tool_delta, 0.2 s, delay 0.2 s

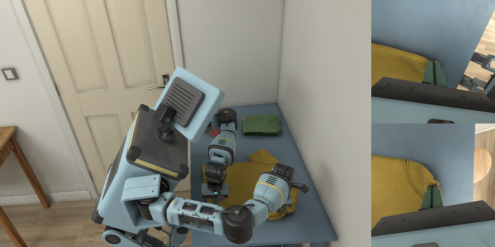R 290 1106 886, 2 100 -1, -2 -1 -100, 2. L 8 1124 938, -7 99 -7, -100 -7 1, 4. Base. Camera 1157, -6 57 82, 99 11 0

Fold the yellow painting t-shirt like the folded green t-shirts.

R500479471498504499498 L491501485496510500502 B500500500
